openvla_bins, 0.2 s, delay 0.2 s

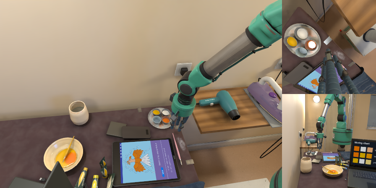R 181 164 993, -5 70 71, 99 -6 13, 29. Camera 880, 5 -70 -72

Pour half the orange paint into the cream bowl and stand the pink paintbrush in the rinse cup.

128 137 133 128 128 128 57
